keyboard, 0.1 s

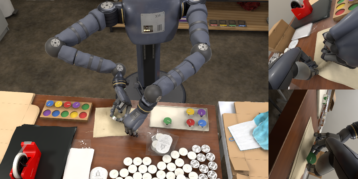R -138 1002 704, -52 51 -68, 79 0 -61, 31, tips 15 23 124, 24 70 125, 6 69 125, -10 42 58, -21 41 53. L -63 1015 639, 0 100 0, 84 0 55, 0, tips 15 -37 126, 21 -52 126, 4 -50 126, -12 -47 122, -28 -49 110. Base. Camera 1032, -4 76 65, 100 5 0

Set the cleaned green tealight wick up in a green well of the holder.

R> a12 w9 x15 ring 0 0 -2
